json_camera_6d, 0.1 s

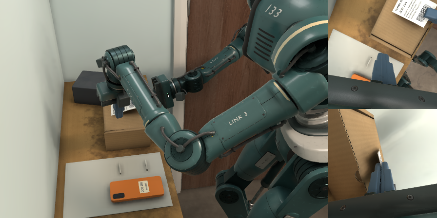R -93 -22 1240, -93 34 -15, -19 -78 -60, 0. L -129 12 1082, -10 64 76, 91 -25 33, 0. Base. Camera 1571, 0 -81 -59
{"right": {"position": [-0.093, -0.022, 1.240], "rotation": [0.320, 0.529, -0.786, -0.188, -0.778, -0.600], "gripper": 0.000}, "left": {"position": [-0.129, 0.012, 1.082], "rotation": [-0.405, -0.726, 0.556, 0.909, -0.254, 0.331], "gripper": 0.000}, "base": [0.000, 0.000, 0.000]}

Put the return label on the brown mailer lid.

{"right": {"position": [-0.093, -0.015, 1.243], "rotation": [0.326, 0.526, -0.786, -0.190, -0.778, -0.599], "gripper": 0.000}, "left": {"position": [-0.129, 0.011, 1.082], "rotation": [-0.405, -0.726, 0.556, 0.909, -0.254, 0.331], "gripper": 0.000}, "base": [0.000, 0.000, 0.000]}
